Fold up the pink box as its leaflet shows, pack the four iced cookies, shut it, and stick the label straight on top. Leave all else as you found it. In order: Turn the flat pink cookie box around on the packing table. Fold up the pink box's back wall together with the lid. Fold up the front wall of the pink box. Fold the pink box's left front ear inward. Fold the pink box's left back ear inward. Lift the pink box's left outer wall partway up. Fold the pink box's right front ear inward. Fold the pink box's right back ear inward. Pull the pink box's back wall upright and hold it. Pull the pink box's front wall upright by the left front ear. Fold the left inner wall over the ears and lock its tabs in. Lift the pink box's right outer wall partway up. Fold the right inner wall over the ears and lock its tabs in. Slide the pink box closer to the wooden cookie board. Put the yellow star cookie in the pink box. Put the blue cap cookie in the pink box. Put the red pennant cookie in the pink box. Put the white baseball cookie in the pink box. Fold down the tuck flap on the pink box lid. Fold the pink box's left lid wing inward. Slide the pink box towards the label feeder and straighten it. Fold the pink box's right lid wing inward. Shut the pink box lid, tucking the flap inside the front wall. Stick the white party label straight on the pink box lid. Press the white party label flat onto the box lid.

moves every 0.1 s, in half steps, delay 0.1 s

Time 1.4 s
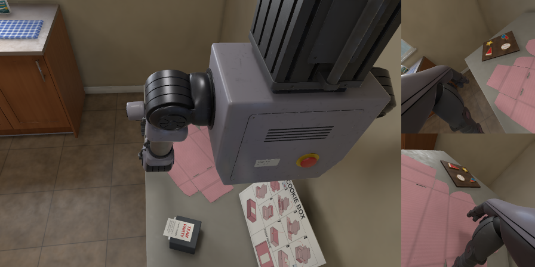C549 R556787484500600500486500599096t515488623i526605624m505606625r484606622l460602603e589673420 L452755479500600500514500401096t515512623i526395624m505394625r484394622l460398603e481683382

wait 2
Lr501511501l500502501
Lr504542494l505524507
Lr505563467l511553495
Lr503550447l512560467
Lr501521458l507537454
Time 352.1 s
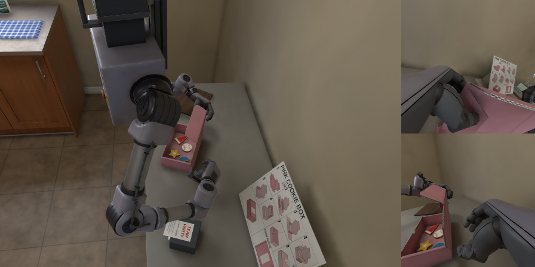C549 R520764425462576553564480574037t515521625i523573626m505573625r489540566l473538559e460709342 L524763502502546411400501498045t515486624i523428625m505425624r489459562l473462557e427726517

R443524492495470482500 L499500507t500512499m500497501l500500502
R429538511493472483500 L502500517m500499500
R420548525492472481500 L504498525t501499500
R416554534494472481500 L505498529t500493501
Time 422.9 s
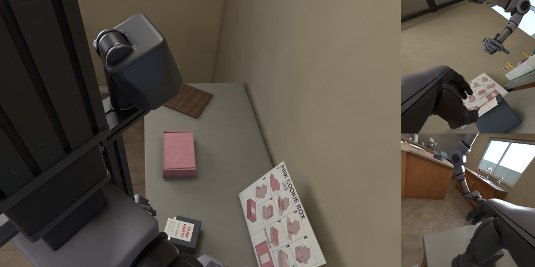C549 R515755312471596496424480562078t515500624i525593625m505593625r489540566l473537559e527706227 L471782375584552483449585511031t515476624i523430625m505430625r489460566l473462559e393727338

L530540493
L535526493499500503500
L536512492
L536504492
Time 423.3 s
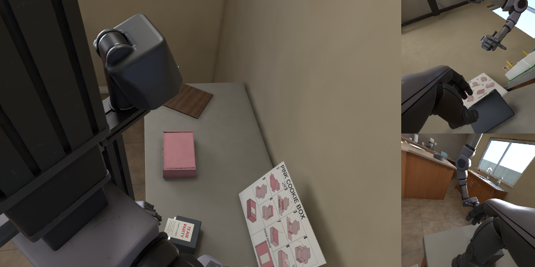C549 R515755312471596496424480562078t515500624i525593625m505593625r489540566l473537559e527706227 L478791374585549482452587510031t515476624i523430625m505430625r489460566l473462559e403729344

L535504493
L535502493
L533500494
L520500496
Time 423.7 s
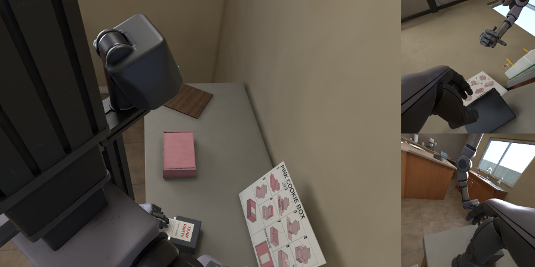C549 R515755312471596496424480562078t515500624i525593625m505593625r489540566l473537559e527706227 L486791372585550482451587510031t515476624i523430625m505430625r489460566l473462559e409730344

hold
hold
hold
Lt500499500m500502500
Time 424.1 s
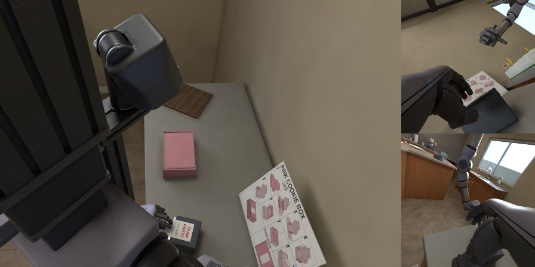C549 R515755312471596496424480562078t515500624i525593625m505593625r489540566l473537559e527706227 L488791371585550482451587510031t515476624i523430625m505430625r489460566l473462559e410730343

Lt500495500i500504500m500505500
Lm500505500
Lt500496500i500504500m500505500
Lt500496500i500504500m500505500
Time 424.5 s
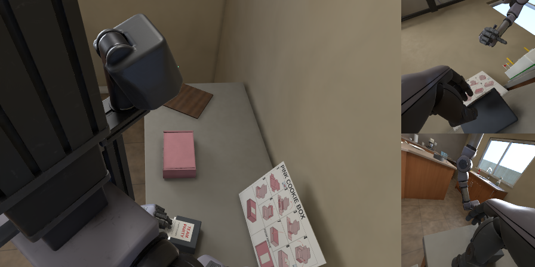C549 R515755312471596496424480562078t515500624i525593625m505593625r489540566l473537559e527706227 L488791371585550482451587510023t515472624i522433625m505435625r489460566l473462559e410730343

Lt500496500i500504500m500505500
Li500504500m500505500
Lt500496500i500504500m500505500
Lt500496500i500504500m500505500
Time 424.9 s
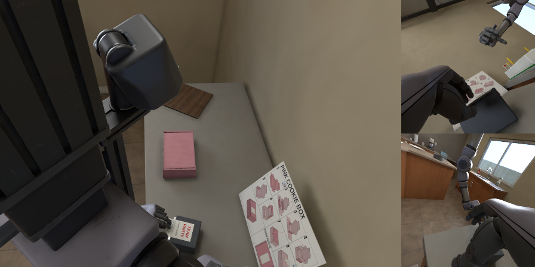C549 R515755312471596496424480562078t515500624i525593625m505593625r489540566l473537559e527706227 L488791371585550482451586510012t515467624i522439625m505442625r489460566l473462559e410730343

Lt500496500i500504500m500505500
Lt500496500i500504500m500505500
Lt500496500i500504500m500505500
Lt500496500i500504500m500500499
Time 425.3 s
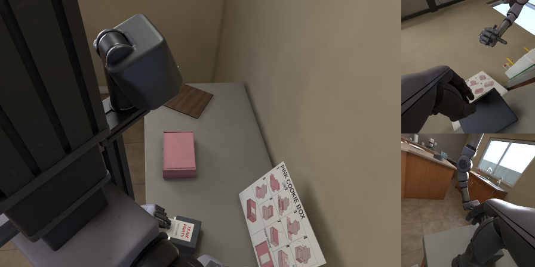C549 R515755312471596496424480562078t515500624i525593625m505593625r489540566l473537559e527706227 L488791371585550482451587510004t515463624i521443625m505446626r489460566l473462559e410730343

Lt499500500i500505500
Lt500501500i500505500
Lt501493498i500502499m500506498
Lt501486495i500504497m500508497r500500497l500500498
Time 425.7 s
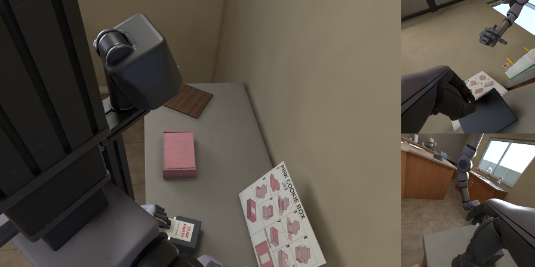C549 R515755312471596496424480562078t515500624i525593625m505593625r489540566l473537559e527706227 L488791371585550482451587510002t515463625i521447626m505445625r489460566l473462559e410730343

Lt502480493i499507496m500510496
Lt501485495i500505498m500508497r500500497l500500497
Lt501489496i500503499m500507497r500500497
Lt501489496i500504498m500508496l500500498
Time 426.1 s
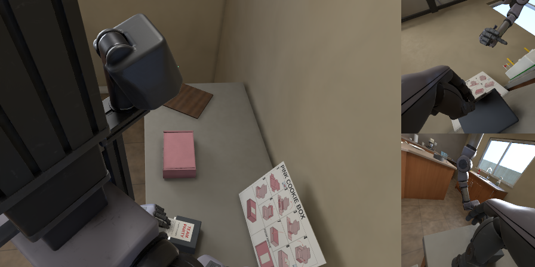C549 R515755312471596496424480562078t515500624i525593625m505593625r489540566l473537559e527706227 L488791371585550482451587510000t515460624i521447625m505446625r489460562l473462556e410730343

Lt502488496i500505498r500500497l500500498
Lt502487495m500509496r500499497l500500498
Lt502486495i500506498l500499498
Lt502485494m500510496r500499498l500499498
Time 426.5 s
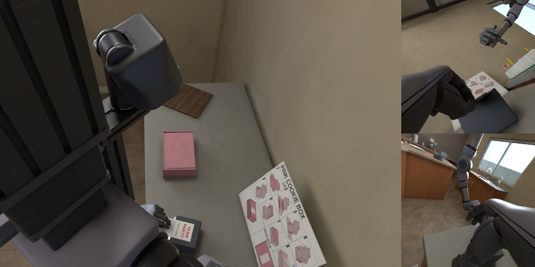C549 R515755312471596496424480562078t515500624i525593625m505593625r489540566l473537559e527706227 L488791371585550482451587510000t515460624i521447624m505446625r488459559l473462554e410730343

hold
Lt502484494i499506497r500499498l500499498
hold
hold
L494502501
